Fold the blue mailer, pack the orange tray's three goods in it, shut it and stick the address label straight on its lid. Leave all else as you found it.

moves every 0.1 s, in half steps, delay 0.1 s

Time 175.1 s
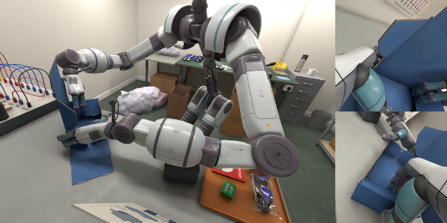C531 R400608425501600498544498410051t521522653i530594654m506594654e426574549 L423604386451537579577476559119t525541634i530343632m505353645e583579333

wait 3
Rm500499500
hold
hold
R500502502t500503500i500497500
R499504506t500504500i500495500m499500500
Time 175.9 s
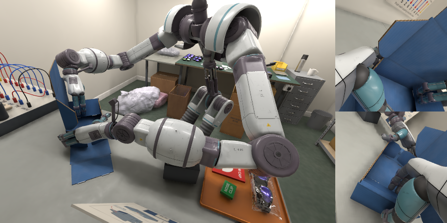C531 R400608425501600498544498410051t521522653i530594654m506594654e426574549 L423603386450537579577476560119t525539635i530346635m505353646e583579333

R498504508t500504500m500501500
R499504506t500499500i500501500m500501500
R499504506t500502500i500498500m501498500 Lt497496502i500501501m501508503
R499504506502500500500t500504499i500496499
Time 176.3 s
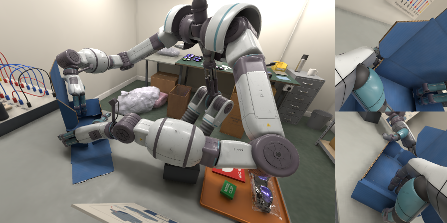C531 R400608426501600498544498410048t521525653i530592655m506594655e426574550 L423603386451537579577476560119t525539635i530346635m505355647e583579333

R498502508
R498502508t500504499i500495499m500497499
R499502506t500502500
R500502502500498500500
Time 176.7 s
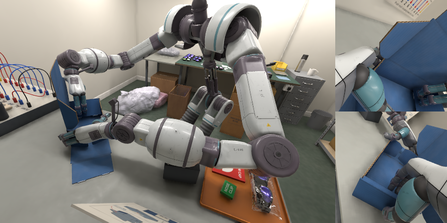C531 R399609428501600499544499410041t521529652i530590654m506592654e427574551 L423603386451537579577476559119t525538635i530347636m506356648e583579333

Rt500501501
Rt500501500i500496500m500499500
Rt500502500m500498500 L500500500500500500500
Ri500496500
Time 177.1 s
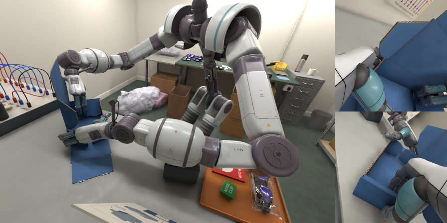C531 R399609428501600499545499411039t522530653i530590654m506591654e427574551 L423603386451537579577476559119t525538635i530347636m506356648e583579333

Rt500502500i500496499m500498500 Li500501501m500506501
Rt500504499i500495499m500498500
Rt500505499m500498500
Rt500506499i500495500m500498500 Lt498498501m500503501
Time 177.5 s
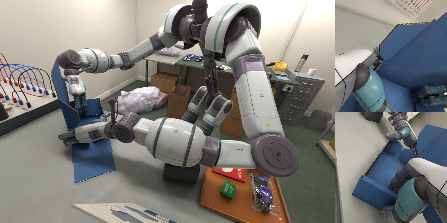C531 R399609428501600499545499411036t522531652i530587654m506588654e427574551 L423603386451537579577475559119t523536636i530347636m506360649e583579333

Rt501507499m500498500
Rt501508499i499495499m500497500
Rt501508499i499494499 Lt499497502i500502501m500504501
R500500502t501508499m500497500 L500502500499500504500t499495503i500503501
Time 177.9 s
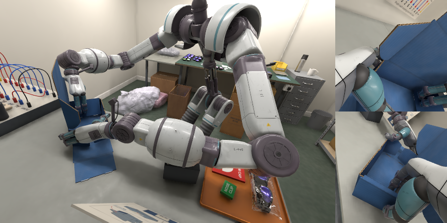C531 R399609428501600499545499411032t522533652i530585654m506586654e427573551 L423603386451537579577475559119t523536637i530347636m506361649e583579333

R499500504t500508498i500495499 L502504500m500504501
R499502506t500508498i500495499m500497499 L502504500499502504500i500501501m500504501
R499502506502500500500
R499504504m500498500 Lt497497502
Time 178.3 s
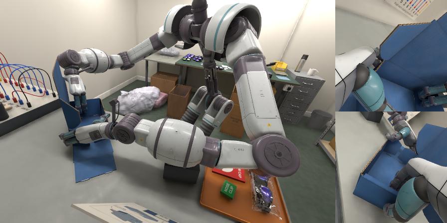C531 R399609429501600499545499411025t522537652i529581654m506583654e427573552 L423603386451536579577477559119t525534638i530350637m506361649e583579333

R501504504i500496499
R501504506 Li500501500
R501502506t501504500i500496499m500499500 Lt496497502m500504501
R499502504
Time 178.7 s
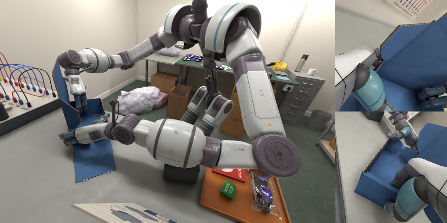C531 R399610430500600500545500411020t521540651i529579654m506581654e427573552 L423603386451536579578476558119t525533639i530350638m506362650e583578333

Ri500496499m500498500
Rt500503500i500495500
Rm500498500 L500502500498498502500
R500500500t500504499i500495499
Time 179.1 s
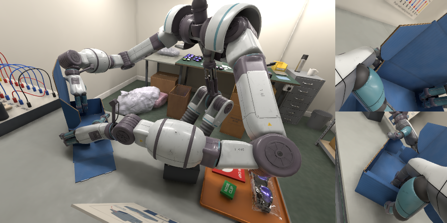C531 R399610431500600500545500411017t522542651i529578654m506580654e427573553 L423603386451536580578476558119t525533639i530351638m506362650e583578332

Rt500505499i500495499m500498500
Rm500498500
hold
Rt500505499i500496499m500498500
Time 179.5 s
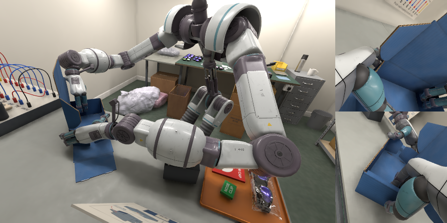C531 R399610431500600500545500411013t522543651i529575654m506578654e427573553 L423603386451537579577476559119t525533639i530351638m506362650e583578333

Ri500496499
Rt500505499
Rt500505499i500496499m500499500
Rt500506499m500499500
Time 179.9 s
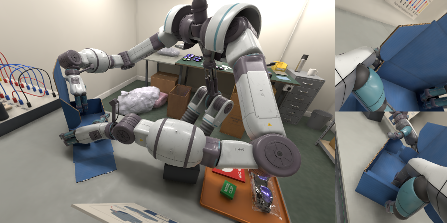C531 R399610431500600500545500411011t521544652i529574654m506576654e427573553 L423603386451537579577476559119t525533639i530351638m506362650e583578333

Ri500496499m500498500
hold
Rt501506498i500496499
Rt501507498m500498499
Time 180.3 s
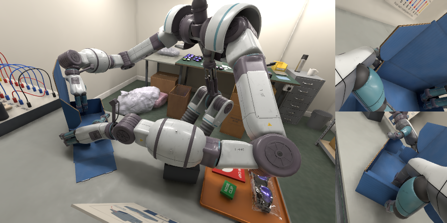C531 R399610431500600500545500411008t521545652i529573653m506574654e427573553 L423603386451537579577476559119t525533639i530351638m505362650e583578333

hold
hold
hold
L500488492m500502500
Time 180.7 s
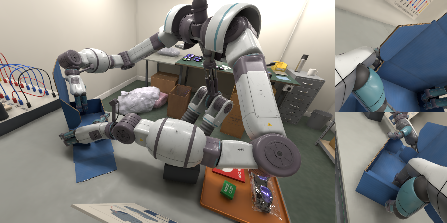C531 R399610431500600500545500411007t521545652i529572653m506573653e427573553 L423603386451537579577476559119t525533639i530351638m505362650e583579333

L504474480t496503498i500496498m500493495
Ri500497499 L512468462t498510493i500491494m500483488
L523472449t499513490i500490493m500480484
L532468441m501487489
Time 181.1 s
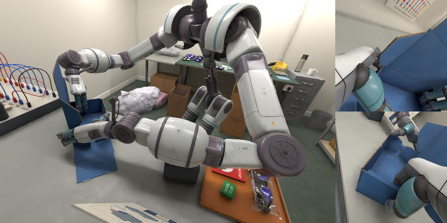C531 R399610431500600500545500411006t521546651i529572653m506573653e427573553 L424599382451537579577477559119t521535638i530347636m505356645e585575330

L539464441m500491492
L544454444i500499499m500495496
L551446451
L554434476
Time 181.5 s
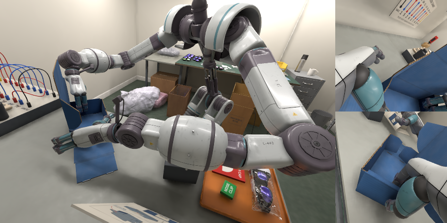C531 R399610431501600500545500411006t521546652i529572653m506573653e427573553 L432592369450537579577477559119t521544630i530340631m506341632e594561324

L556428505e553430482
L555428532
L553432550
Rt501505499 L546450573
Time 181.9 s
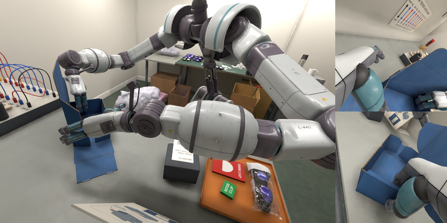C531 R399610431501600500545500411006t521546651i529572653m506573653e427573553 L444577369450537578577478560119t521544630i530340631m506340631e605547320

L539466588502502500500
Rm500498500 L535476597
Ri500496499 L532478594
L521488559
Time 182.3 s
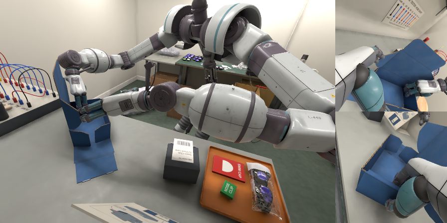C531 R399610431501600500545500411006t521547652i529572653m506574653e427573553 L454568386450537578577478560119t521544630i530340631m506340631e610547321

L508496522
Rm500497499
hold
Rt500506498i500496499
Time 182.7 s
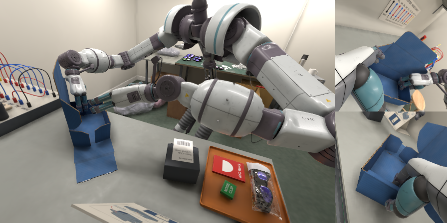C531 R399610431500600500545500411006t521546652i530572654m506573654e427573553 L456566394450536579577478560119t521544630i530340631m506340631e610550323

Lt501498503i500504505m500502502
Lt504490511i500511512m500508509
Lt500479517i500523519m500513513
Lt499475517i500524517m500525518
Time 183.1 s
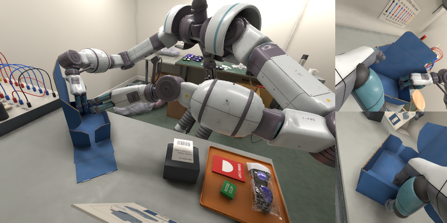C531 R399610431500600500545500411005t521546652i530572654m506573654e427573553 L456566394450536579577477559119t522542634i530344635m506342634e610550323

Lt502480511m500518513
Lt502488506i500511505
Lt499495502i500505502m500508504
hold
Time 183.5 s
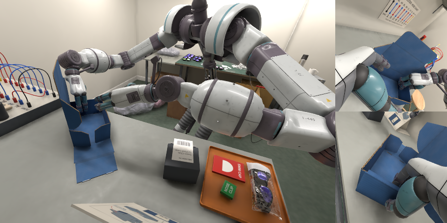C531 R399610431500600500545500411005t521546652i530572654m506573654e427573553 L456566394450536579577477559119t524516651i530368652m506364652e610550322

L498500500498502500500t498498501i500507502m500506502
L491504502489512504500t500495502i500510502m500507501
L485506503478522508500t500491502i500512501m500509501
L481506504473526511500t500489501i500511500m500510500
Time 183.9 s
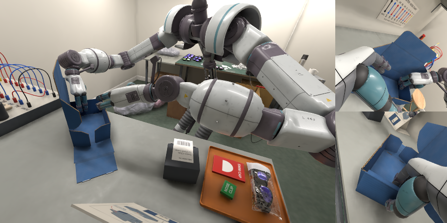C531 R399610431500600500545500411006t521546652i530572654m506573654e427573553 L456567394453538579580480557118t521513652i530376655m506371654e609549322

L481506504471528510500t500489500i500509499m500511500
L480508506471528510500t500490500i500509500m500511500
L481506504471526510500t500490500i500510500m500511500
Rt501506499m500497498 L482506507474526509500t500490500i500511500m500511500
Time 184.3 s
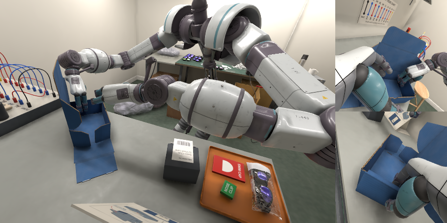C531 R399610431500600500545500411005t521546652i530572654m506573654e427573553 L452569395467553578592499540088t522497653i529391655m506387655e600547318

L482506507472528509500t500490500i500511500m500511500
L482508507471528510500t500490500i500511500m500511500
L482508507471528510500t500490500i500511500m500511500
L482508507471528510500t500490500i500505500m500511500
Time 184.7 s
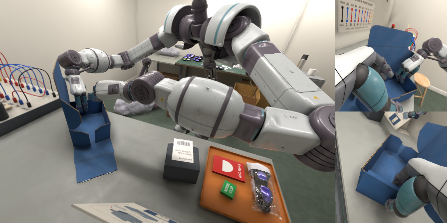C531 R399610431500600500545500411005t521547652i530572654m506573653e427573553 L449571396477565572597511521065t522487654i529403655m506399655e593547317

L482506509474528509500t500491500i500505500m500505500e456500495
L482506509474526509500t500492500m500505500
L482506509471526510500t500499499i500504499m500502499
L484510509471528510500t500490498i500509498m500506499
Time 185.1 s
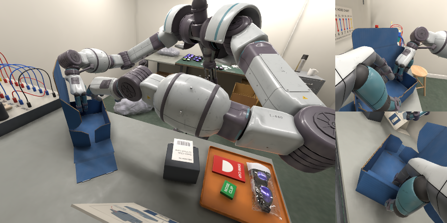C531 R399610431500600500545500411005t521546652i530572654m506573653e427573553 L446573398485578561598520498046t522476654i529411655m506408655e584548316

L483508511471528510500t500499500i501500500m500502500
L483508511472528509500t500496500i500501500m500501500
L484506509472528509500t501491499i500504500m500503500
L484508509472528509500t500501500i500498500m500499500
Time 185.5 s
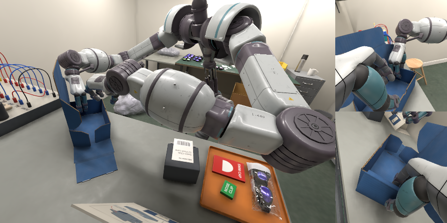C531 R399610431500600500545500411005t521547652i530572654m506573653e427573553 L443575399490588546593525473038t522471653i530414654m506412654e574549317

Rm500496498 L483510511471526510500
L483508511473526511500i500495501
L485508511474528509500
L485508511472528509500
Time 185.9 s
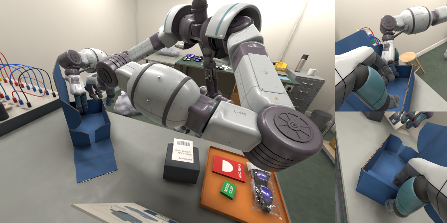C531 R399610431500600500545500411005t521546652i530572654m506573653e427573553 L439578401490596527582523447039t522472653i530412654m506411654e562550318

L485510511471528510500
L486508509471528510500e457488501
L488510510472526509500
L485508511472526509500
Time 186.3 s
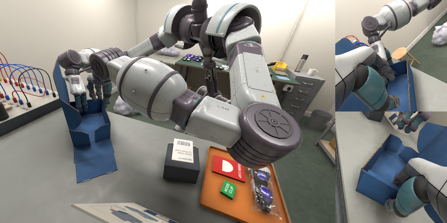C531 R399610431500600500545500411005t521546652i530572654m506573653e427573553 L436580402488599511569517429040t521472653i530412655m506411654e555549318

L485510513473526511500
L486510520476524509500
L484510527478522510500
L480508539483518511500
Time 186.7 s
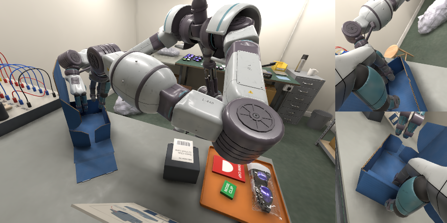C531 R399610431500600500545500411005t521546652i530572654m506573653e427573553 L432582405480598493551504414040t521472653i530412655m506411654e544548320

L478510549488512510500
L474508558492508509500
L472506566494506509500
L471508570494506509500e445512528
